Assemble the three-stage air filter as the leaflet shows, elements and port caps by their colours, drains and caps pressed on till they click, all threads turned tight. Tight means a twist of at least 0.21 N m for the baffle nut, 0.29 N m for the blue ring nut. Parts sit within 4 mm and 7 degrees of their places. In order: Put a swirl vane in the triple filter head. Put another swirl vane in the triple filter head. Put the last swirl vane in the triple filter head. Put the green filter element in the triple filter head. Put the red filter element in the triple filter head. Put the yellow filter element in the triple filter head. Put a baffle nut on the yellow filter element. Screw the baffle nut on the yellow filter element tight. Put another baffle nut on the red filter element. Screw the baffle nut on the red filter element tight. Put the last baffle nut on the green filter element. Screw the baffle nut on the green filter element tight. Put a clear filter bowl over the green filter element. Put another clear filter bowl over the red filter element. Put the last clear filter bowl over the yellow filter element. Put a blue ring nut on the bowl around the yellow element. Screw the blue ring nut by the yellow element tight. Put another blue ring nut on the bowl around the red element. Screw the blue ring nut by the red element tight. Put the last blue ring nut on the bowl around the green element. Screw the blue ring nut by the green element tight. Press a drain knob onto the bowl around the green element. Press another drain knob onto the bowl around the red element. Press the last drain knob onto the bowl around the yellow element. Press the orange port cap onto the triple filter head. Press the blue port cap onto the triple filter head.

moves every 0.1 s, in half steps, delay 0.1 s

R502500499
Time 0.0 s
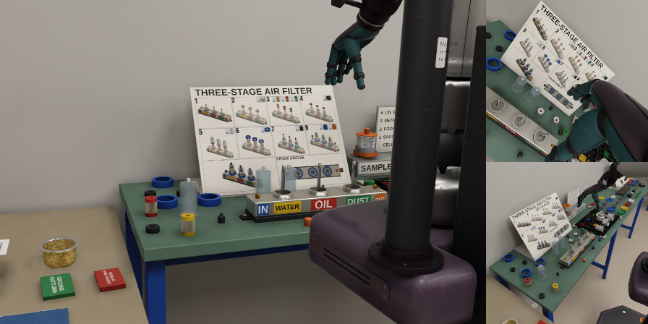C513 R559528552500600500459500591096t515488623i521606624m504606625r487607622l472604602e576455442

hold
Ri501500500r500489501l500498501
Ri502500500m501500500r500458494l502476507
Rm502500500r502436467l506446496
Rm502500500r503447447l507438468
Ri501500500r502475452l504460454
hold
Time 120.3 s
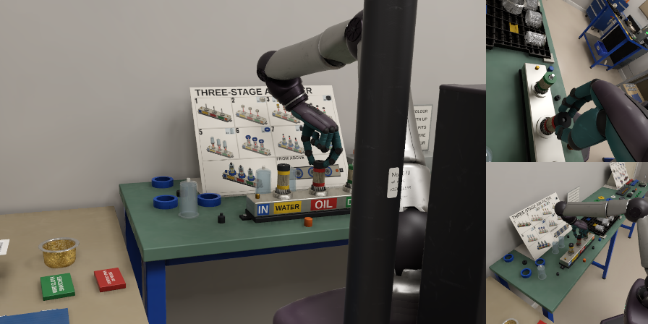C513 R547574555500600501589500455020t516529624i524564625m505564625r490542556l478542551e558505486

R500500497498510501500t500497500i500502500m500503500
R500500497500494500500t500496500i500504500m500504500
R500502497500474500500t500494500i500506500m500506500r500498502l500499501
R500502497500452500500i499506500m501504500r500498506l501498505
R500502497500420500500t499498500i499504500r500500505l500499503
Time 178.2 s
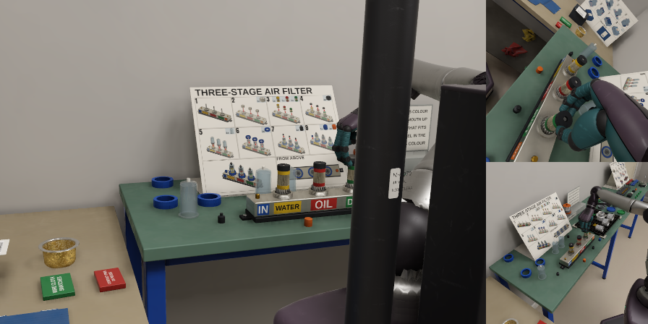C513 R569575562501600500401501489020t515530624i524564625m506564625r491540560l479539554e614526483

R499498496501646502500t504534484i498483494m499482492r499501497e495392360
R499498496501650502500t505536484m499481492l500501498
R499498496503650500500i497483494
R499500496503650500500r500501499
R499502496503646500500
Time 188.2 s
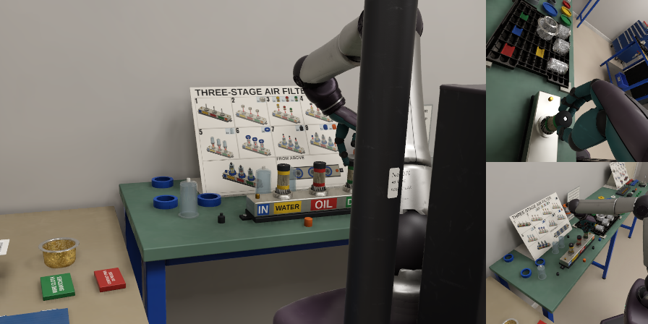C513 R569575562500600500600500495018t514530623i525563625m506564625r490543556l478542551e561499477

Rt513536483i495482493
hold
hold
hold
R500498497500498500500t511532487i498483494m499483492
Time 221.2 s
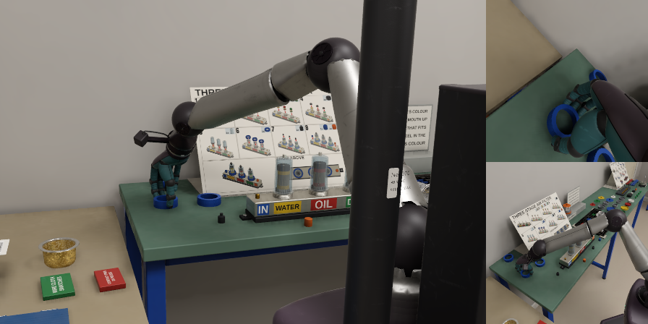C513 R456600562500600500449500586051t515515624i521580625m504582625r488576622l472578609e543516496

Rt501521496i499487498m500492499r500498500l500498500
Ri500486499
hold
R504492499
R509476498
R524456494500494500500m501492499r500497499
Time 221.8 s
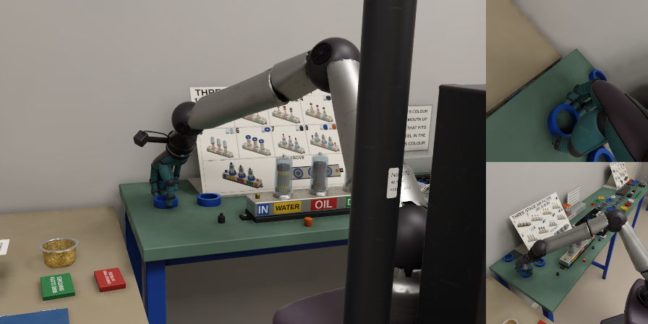C513 R456600562500600500449500586050t515515624i522580626m504581625r488575622l472576609e544516496

R551432488500484500500
R585416482500476500500e602464479
R616410476498470501500
R635408472498466501500
R644410467500464500500
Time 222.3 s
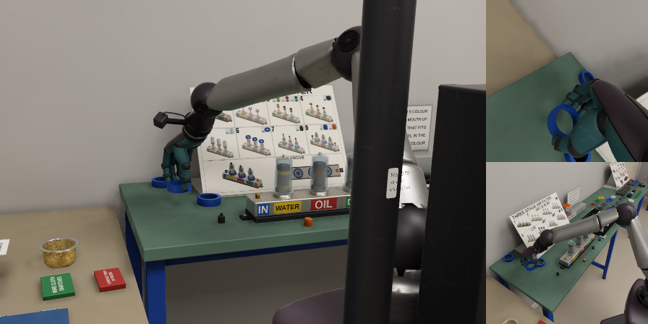C513 R470586560500600500439500579051t515515624i522580626m504581625r488574621l472576609e563509491

R648410466500462500500
R650410465500460500500e649498448
R651410467500460500500e646512450
R653412465498462501500e638522449
R650418465497462500500e624530452
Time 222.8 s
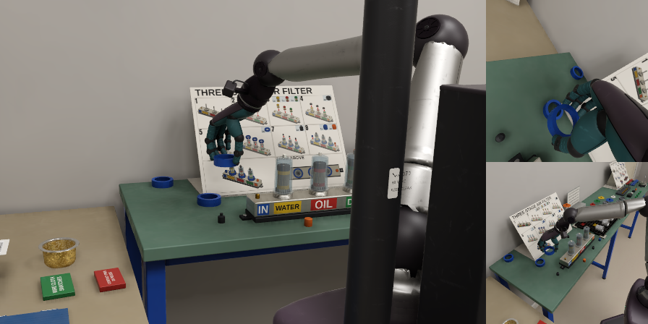C513 R499569553500600501420500561051t515515624i522580626m504581625r488574621l472576609e592507480

R646434466497460500500e615540459
R629456471499462498500e596544471
R594490478500472500500
R559512485
R528516491
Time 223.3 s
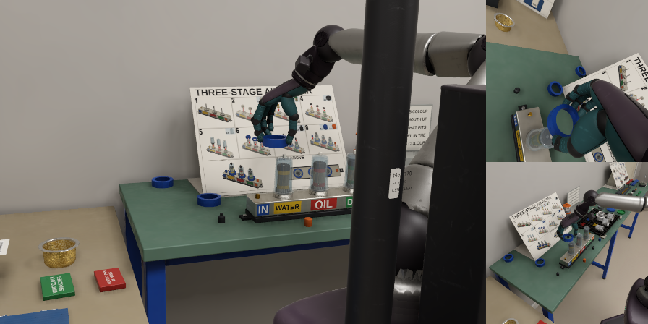C513 R524560548500600501409500541051t515515624i522580626m504581625r488574621l472576609e610514473

hold
R503502498497498500500
hold
hold
hold
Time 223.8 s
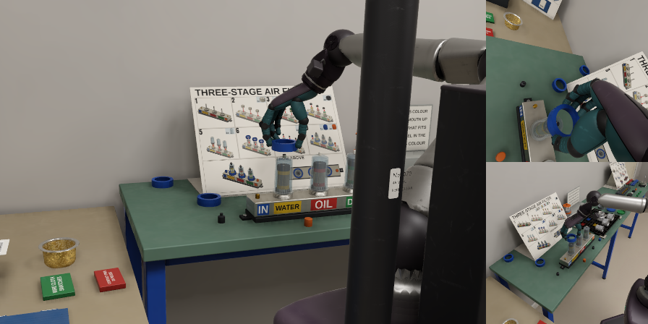C513 R526561547500600500408500538051t515515624i522580626m504581625r488574621l472576609e611516473

R500508497
R501516494
R501522494
R502524496
R500530497
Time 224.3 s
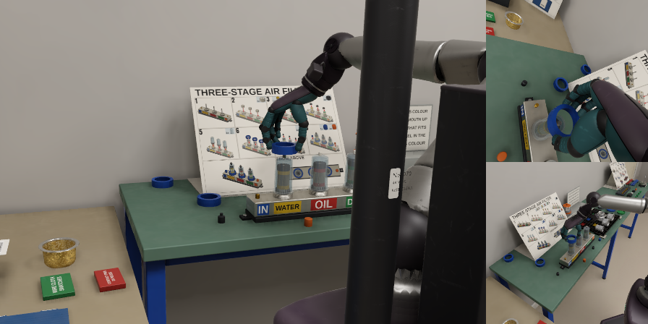C513 R526564547500600499408500538051t515515624i522580626m504581625r488574621l472576609e611516474

R500538497
R500550497
R500558497
R500564497
R500566497
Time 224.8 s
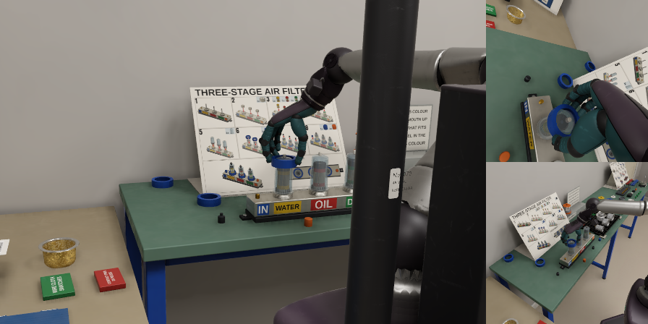C513 R526573547500600499408500538051t515515624i522580626m504581625r488574621l472576609e613518475

R500564497
R500560497e510520513
R502548499e509518511
R500536497e507514509
R502520499
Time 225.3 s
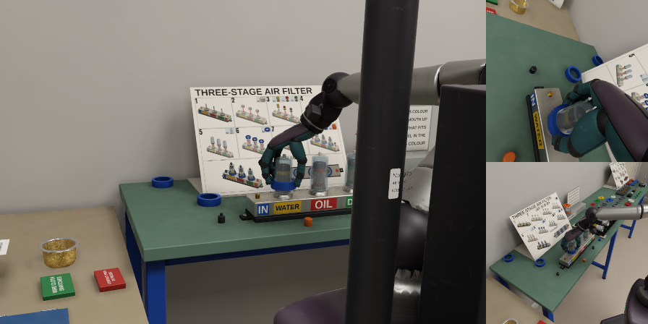C513 R526585547500600499408500538051t515515624i522580626m504581625r488574621l472576609e614522477

R500510497t502521497i498487498r500499500
hold
hold
R502502499502524499500
R500500500502548499500
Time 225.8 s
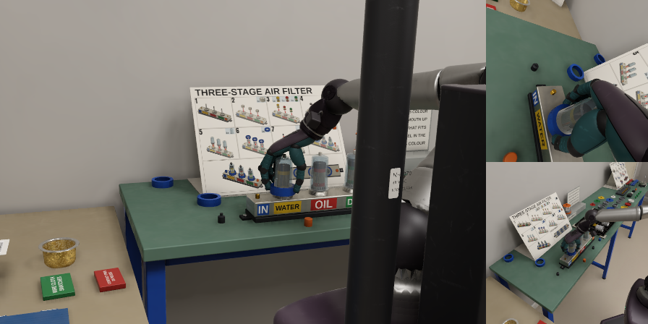C513 R526587547500600500408500539051t516515624i521580626m504581625r488574621l472576609e614521477

R498500501502578499500
R498502501500598500500
R498504501500608500500
R501504502500610500500
R501502502503606500500e317418424
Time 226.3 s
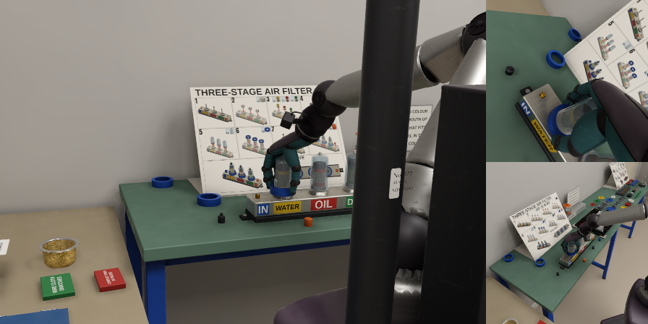C513 R525587547501600499443501582050t516515624i521579625m504581625r488574621l472576609e588497461

R504498502503604500500
R506498501503604500500t500522496
R507498502503612500500
R507498502502620499500
R507498502502630499500e453520567
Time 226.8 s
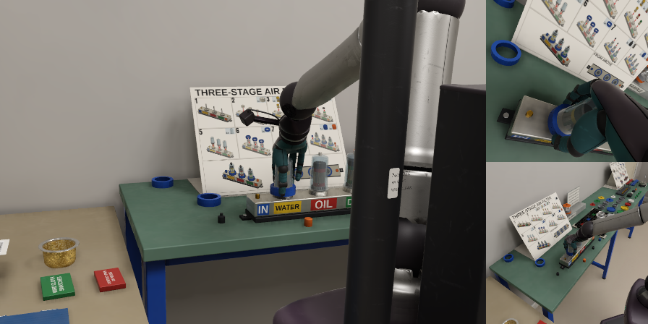C513 R525587548499600499511501599050t516515624i521580625m504581625r488574621l472576609e565491457

R508498504503638498500
R507498502503644498500
R508500501500648497500
R510500500500648497500e442558608
R509500498499648498500e446564603
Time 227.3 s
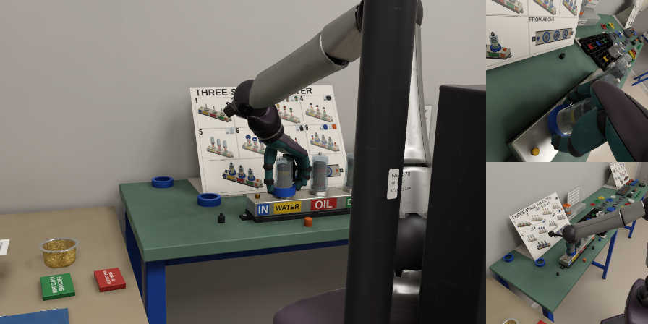C513 R526587549498600500587501548050t516515624i521579625m504581625r488574621l472576609e556498475

R509500495498648497500e453566597
R509500495498648497500e455564583
R508500494496634498500t499522496m500492498r501499500e451554561
R506500495497612500500e451540538
R505498494499580498500t499511498i500494499m500496499e458526517
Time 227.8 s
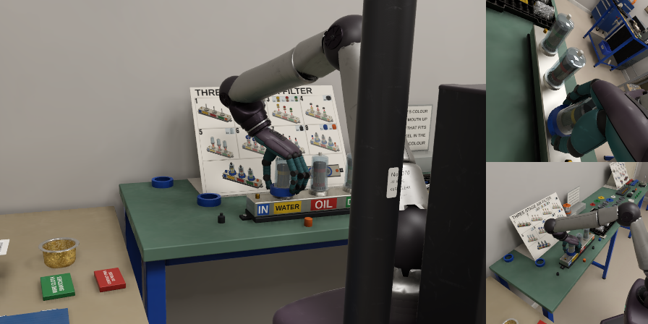C513 R527588549500600500589500454050t516514624i521579625m504580625r488574621l472576609e546509489

Rt501500500i500501500m500501500r499500500e468512504
R504498495500516500500t501499500i500503500m500503500r499503500l500502500
R502498496498496501500t501497500i500505500m500505500r499505500l500505500e481498492
R502496499500478500500t500494500i500507500m500507500r500512500l500512500
R500494500500460500500i500505500m500504500
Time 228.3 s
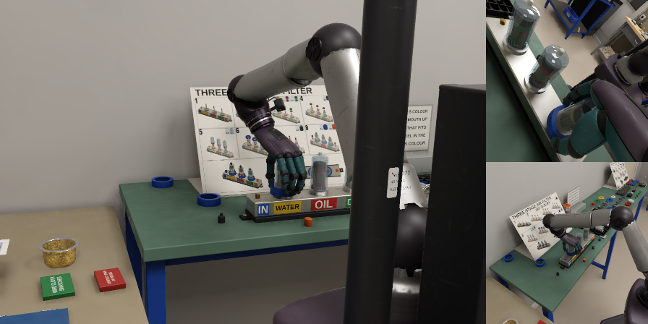C513 R527587548500600500576500435058t516510624i521582625m504583625r487577622l472580609e542510489

R500492500500434500500t499497500r500508500
R500492500500404500500t499500500r500503500
R497494500500380500500
R497496500500366500500t500502500
R496498498500362500500t500501500e546442416
